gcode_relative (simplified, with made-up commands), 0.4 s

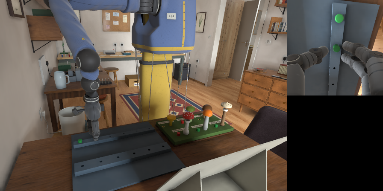R 571 -665 815, -11 1 -99, -99 -1 11, 30, tips 0 -27 177, 15 25 178, -15 26 179. Base. Camera 1310 -721 1293, -86 35 -36, 37 93 3

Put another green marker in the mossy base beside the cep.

G91 G1 X-1.0 Y0.4 Z-17.3 A0.0 B0.0 C0.0 S14.0
M100 (thumb) 0.0 5.7 0.0
M100 (index) 0.0 -6.5 0.0
M100 (middle) 0.0 -6.5 0.0
